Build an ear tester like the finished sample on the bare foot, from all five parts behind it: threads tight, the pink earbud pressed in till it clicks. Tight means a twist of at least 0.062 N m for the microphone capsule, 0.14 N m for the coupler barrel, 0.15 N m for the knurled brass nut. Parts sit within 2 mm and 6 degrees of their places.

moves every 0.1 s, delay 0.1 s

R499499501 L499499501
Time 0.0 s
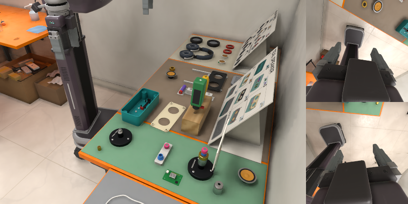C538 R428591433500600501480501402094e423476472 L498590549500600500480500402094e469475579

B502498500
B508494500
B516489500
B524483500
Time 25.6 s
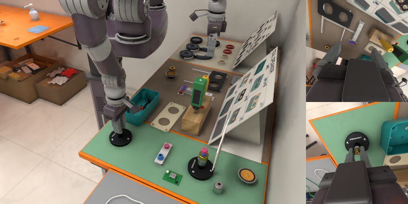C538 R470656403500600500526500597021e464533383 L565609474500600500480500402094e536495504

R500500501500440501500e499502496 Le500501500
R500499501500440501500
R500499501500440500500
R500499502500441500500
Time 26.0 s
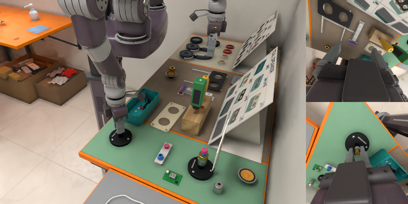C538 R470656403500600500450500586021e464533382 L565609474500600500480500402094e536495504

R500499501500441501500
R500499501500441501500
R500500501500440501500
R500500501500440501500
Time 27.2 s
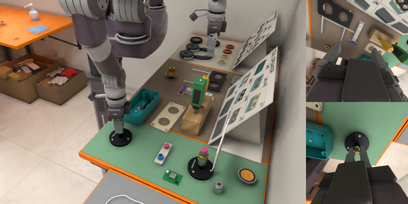C538 R471656403500600500508500400021e464533383 L565609474500600500480500402094e536495504

R500499501500465500500
R500500501500487500500
hold
hold
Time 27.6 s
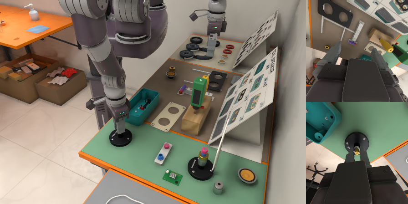C538 R471656403500600500548500412021e464533383 L565609474500600500480500402094e536495504

R500499501499525500479
R500499501499549500500
R500499501500559500500
R500499501500559500500
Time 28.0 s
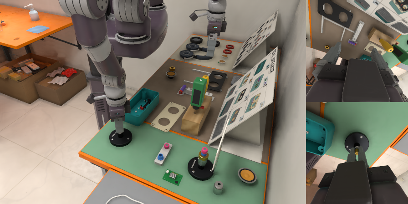C538 R470656403500600500504500400012e464533383 L565609474500600500480500402094e536495504

R500499501500560499500e498501497 Le500501500
R500499501500560499500
R500499501500560499500
R500499501500560500500
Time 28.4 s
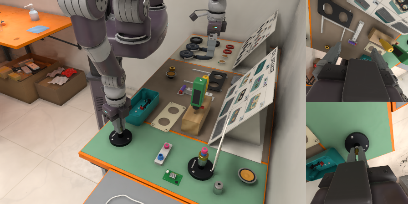C538 R471656404500600500424500435012e464533382 L565609474500600500480500402094e536495504

R500499501500560500500
R500499501500560499500
R500499501499559499500
R500499501500559500500
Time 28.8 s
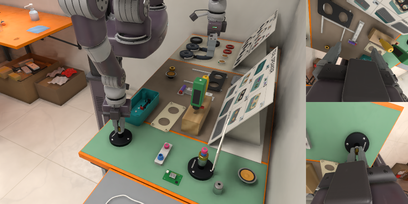C538 R471657404500600500402500519012e464533382 L565609474500600500480500402094e536495504

R500499501500560500500
R500499501499560499500
R500499501499560499500
R499499501500560500500
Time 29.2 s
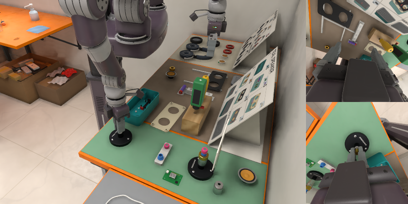C538 R471657404500600500453500588012e464533383 L565609474500600500480500402094e536495504

R499499501500560500500
R499499501499560500500
R499499501499560500500
R500499501500560500500
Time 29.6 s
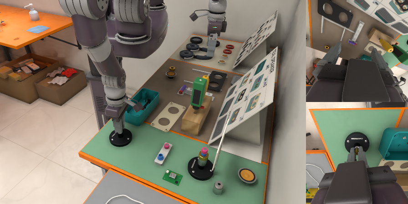C538 R471657403500600500550500586012e464533383 L565609474500600500480500402094e536495504

R500499501500559500500e499501497 Le500501500
R500499501499556500500
R500499501499535500500
R500499501500513500500
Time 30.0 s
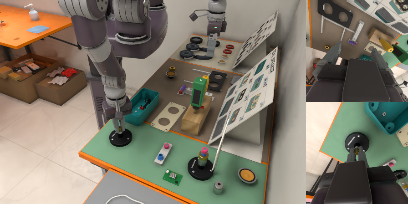C538 R471657403500600500594500533013e464534382 L565609474500600500480500402094e536495504

hold
hold
R500499501500522500500
R500499501500540500500
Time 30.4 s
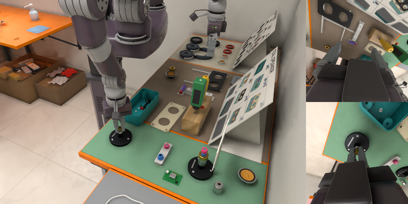C538 R471657403500600500597500525012e464533382 L565609474500600500480500402094e536495504

R500499501499530500500
R500499501499511500500
hold
hold
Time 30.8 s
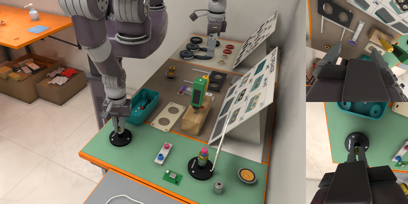C538 R471657404500600500599500490012e464534382 L565609474500600500480500402094e536495504

R500499501500500500540
R500499501500500500540
R500499501500500500540
R500500501500500500540
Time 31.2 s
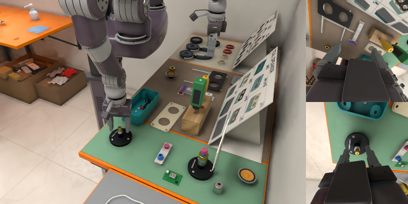C538 R471656404500600500599500490053e464533382 L565609474500600500480500402094e536495504

R500500500500500500528
hold
R499495501
R499488501500499500500
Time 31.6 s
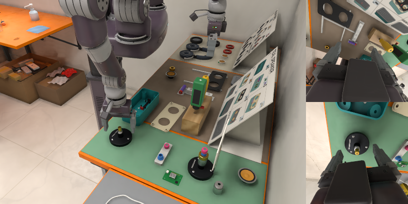C538 R471656403500600500599500490094e464534382 L565609474500600500480500402094e536495504

R505481495500492500500
R515477484500481500500
R526479473500471500500
R535486464500464500500
